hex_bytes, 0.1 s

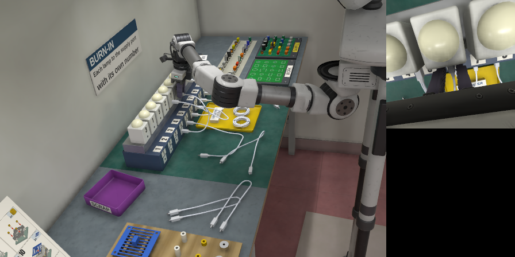R -154 791 1449, -17 98 5, 31 0 95, 20. Base. Camera 926, -7 56 83, 99 13 0

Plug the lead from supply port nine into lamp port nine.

7D180F76B80B7FF7C8C3F800800800
